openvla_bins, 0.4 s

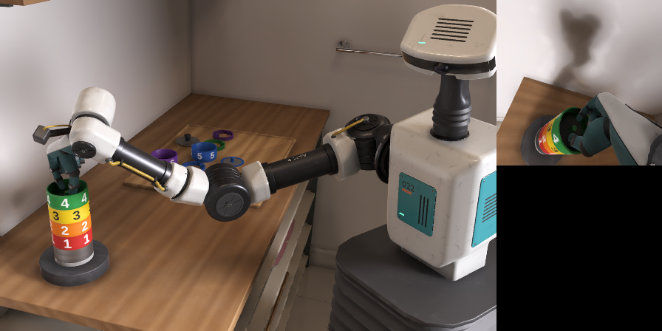R -386 45 1155, -4 90 43, -75 -31 58, 15, tips 16 25 124, 15 66 125, 7 44 65, -10 41 58, -22 41 52. Base. Camera 1543, 4 -91 -42

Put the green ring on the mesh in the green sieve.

129 111 120 128 128 128 40 127 131 128 128 126 128 127 126 130 128 129 131 128 128 132 128 128 128
